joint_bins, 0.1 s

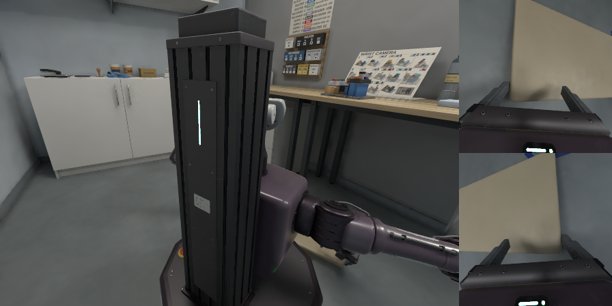R joints 76 72 -113 111 -27 -13 -60, 459 -244 77, 39 30 -87, 2 -95 -32, 110. L joints 75 69 -111 112 -28 -15 -57, 459 221 76, 38 -31 -87, -2 -94 33, 110. Torso joints 8. Base. Camera -431 -260 868, 75 55 -37, 60 -80 2

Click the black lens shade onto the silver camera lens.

128 128 128 128 128 128 128 255 128 128 128 128 128 128 128 255 128 128 129 128
